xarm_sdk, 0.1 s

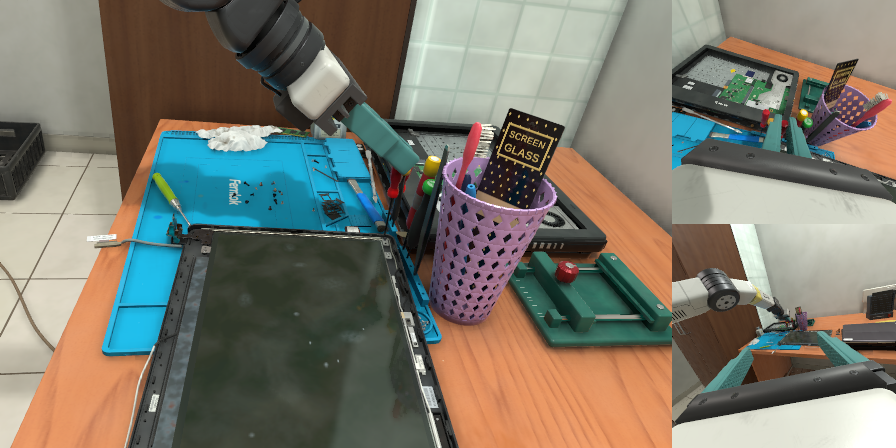R 562 -24 256, 30 95 -7, 95 -30 1, 110. L 804 686 119, 50 61 -62, 77 -63 1, 11. Camera 1042 243 343, -48 69 -54, 77 62 12
right.set_servo_cartesian([562.0, -24.3, 256.1, 175.7, -85.9, 76.7])
right.set_gripper_position(850)
left.set_servo_cartesian([804.0, 685.6, 119.4, 179.4, -51.8, 51.2])
left.set_gripper_position(84)

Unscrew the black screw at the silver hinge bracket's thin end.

right.set_servo_cartesian([562.1, -24.4, 256.0, 175.0, -85.9, 77.3])
left.set_servo_cartesian([803.7, 685.8, 119.6, 179.4, -51.8, 41.8])
left.set_gripper_position(0)
